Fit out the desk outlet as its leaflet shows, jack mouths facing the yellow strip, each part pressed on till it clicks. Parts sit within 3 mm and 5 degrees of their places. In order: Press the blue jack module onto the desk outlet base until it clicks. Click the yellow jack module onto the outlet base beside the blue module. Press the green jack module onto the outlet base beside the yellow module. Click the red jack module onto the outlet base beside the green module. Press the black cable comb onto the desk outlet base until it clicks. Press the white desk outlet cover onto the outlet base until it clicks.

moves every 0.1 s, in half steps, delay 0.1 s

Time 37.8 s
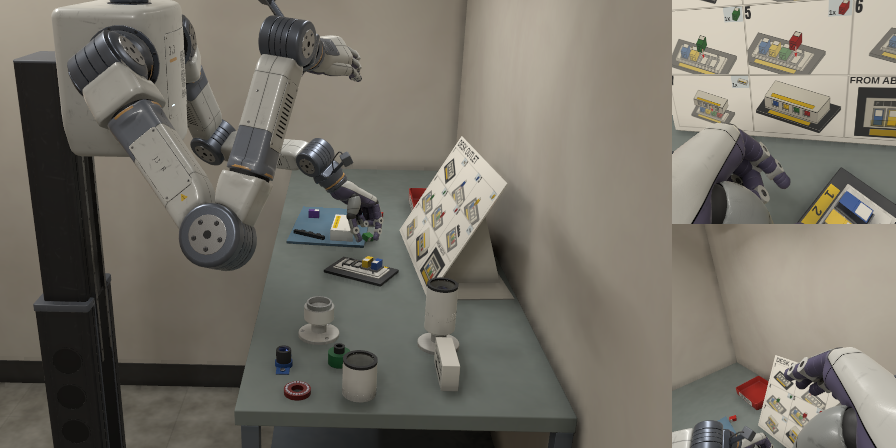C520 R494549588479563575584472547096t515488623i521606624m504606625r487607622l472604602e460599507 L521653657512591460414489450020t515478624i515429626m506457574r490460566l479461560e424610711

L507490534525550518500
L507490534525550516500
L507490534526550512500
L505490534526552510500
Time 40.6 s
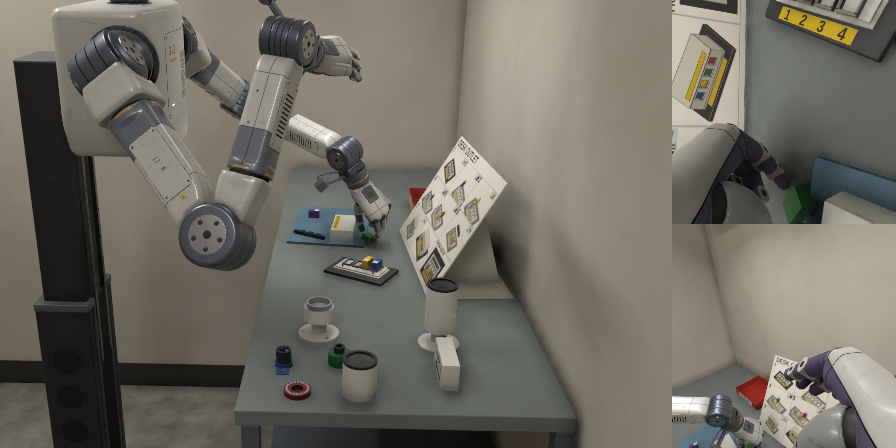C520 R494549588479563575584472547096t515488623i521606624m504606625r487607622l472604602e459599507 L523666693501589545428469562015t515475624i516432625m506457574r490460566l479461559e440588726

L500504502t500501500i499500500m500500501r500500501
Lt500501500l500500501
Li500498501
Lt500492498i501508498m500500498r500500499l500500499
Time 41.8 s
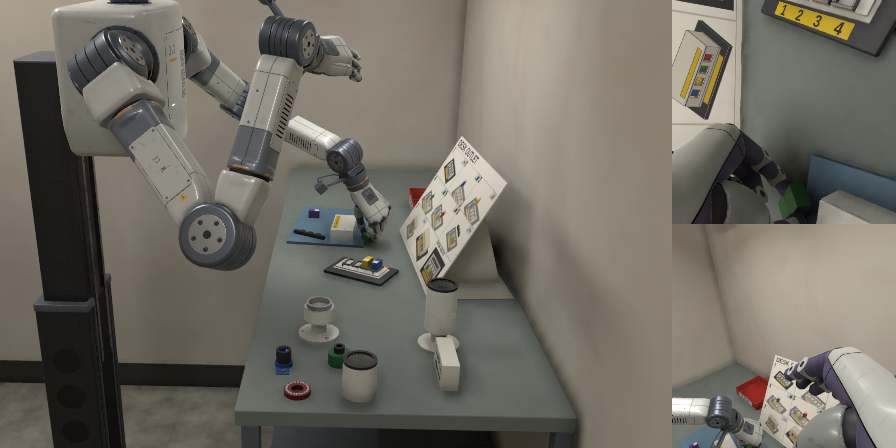C520 R494549588479563575584472547096t515488623i521606624m504606625r487607622l472604602e459599507 L523667694501589545428469562006t515469623i516439624m506456571r490460562l479461556e440588726

Lm500500497l501499498
Lm500500497r500500497l500500498
Lm500500497l500500498
L500488498500506498500
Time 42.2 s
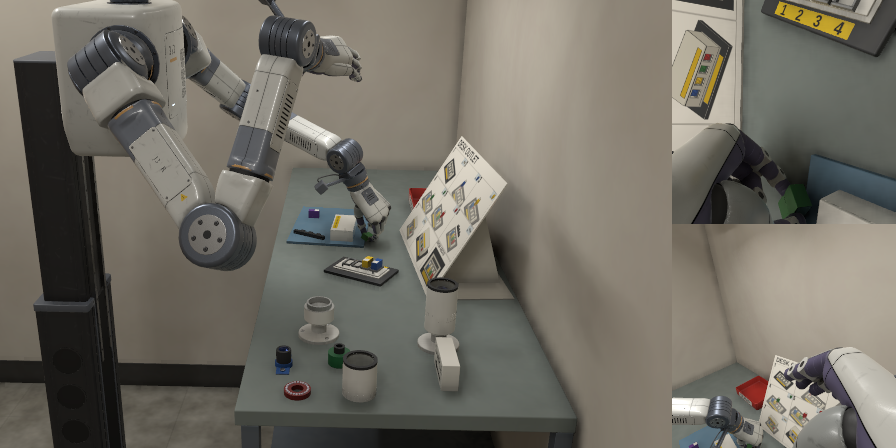C520 R494549588479563575584472547096t515488623i521606624m504606625r487607622l472604602e459599507 L523667694501589545428469562006t515469624i515439624m507456567r490460559l479460554e440588726

L499468494499516496500m500500497r500499498l500499498
L498458489497530493500
L498464483496546489500
L497476477495554487500m500499498r499499499l500499499
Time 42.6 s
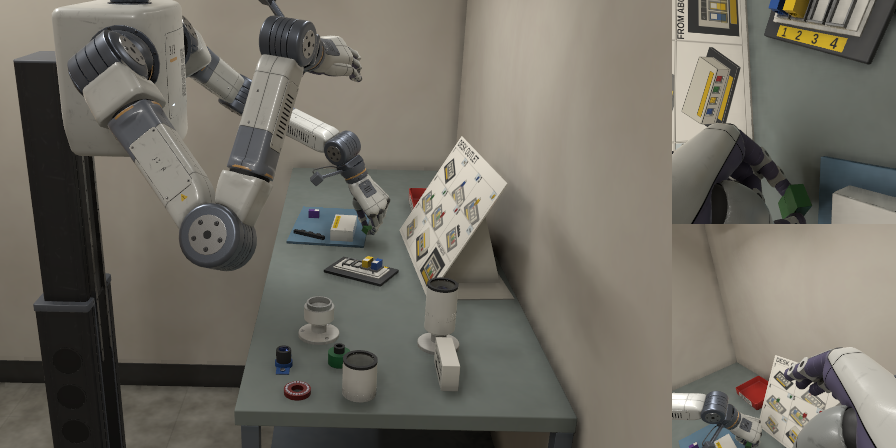C520 R494549588479563575584472547096t515488623i521606624m504606625r487607622l472604602e459599507 L523661692511589543438472573006t515469624i515439624m507456564r490459557l479459552e438585729

L499486475493556486500
L499492475491556488500
L501494476491556488500r500498499
L501494476488556489500
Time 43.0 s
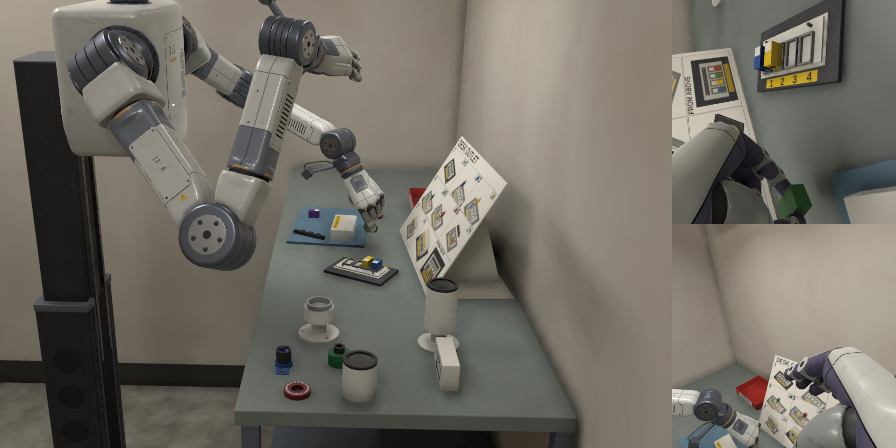C520 R494549588479563575584472547096t515488623i521606624m504606625r487607622l472604602e459599507 L524658686535589529470482594007t515469624i515439624m507455562r490458556l478458551e436580732

L503494476488556491500
L503494478488556491500
L504494474485558493500
L504498474485558495500
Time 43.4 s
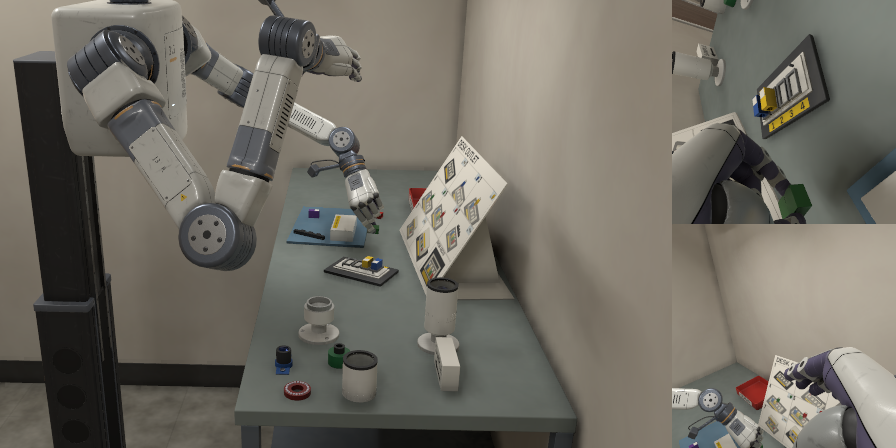C520 R494549588479563575584472547096t515488623i521606624m504606625r487607622l472604602e459599507 L525656680548588504509491599007t515469624i515439624m507455562r490457556l478458551e438580732

L506504475485558495500
L505512479486548497500
L504524484490534498500
L502524492496520499500
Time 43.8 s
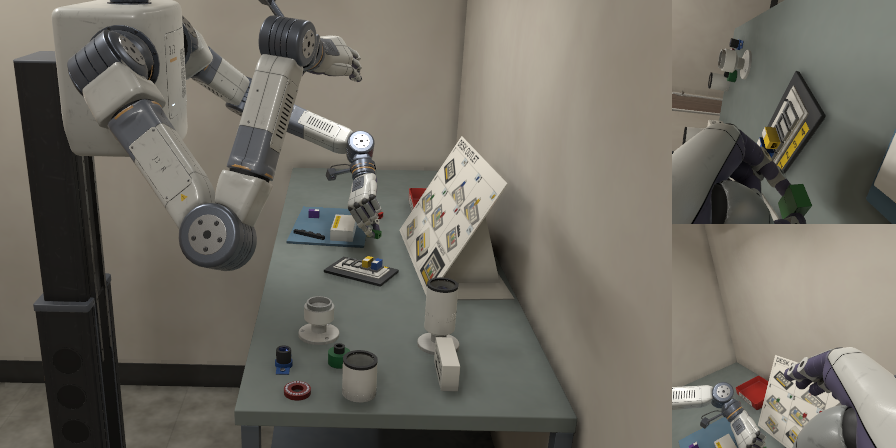C520 R494549588479563575584472547096t515488623i521606624m504606625r487607622l472604602e459599507 L526658674547585476545500589007t515469624i515439624m507455562r490457556l478458551e443586725

L501514496
hold
hold
hold
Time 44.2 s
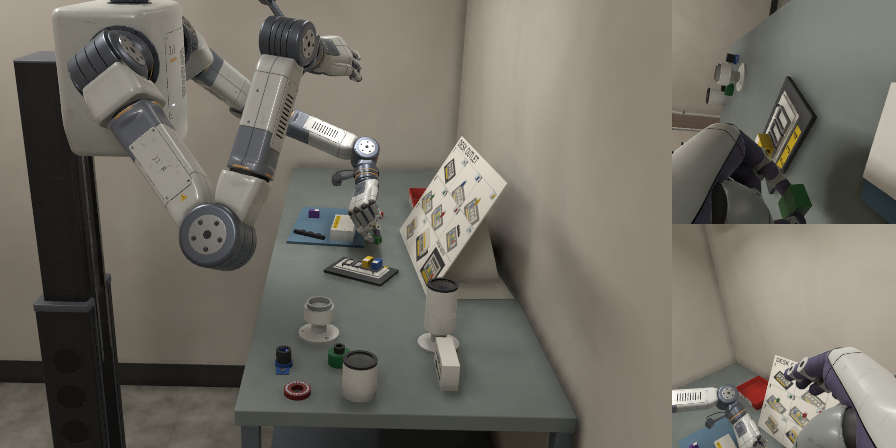C520 R494549588479563575584472547096t515488623i521606624m504606625r487607622l472604602e460599507 L526660673545585473550501587007t515469624i515439624m507455562r490457556l478458551e446589722

L500518502498498498500
L499532504499498496500
L500534502
L500526502
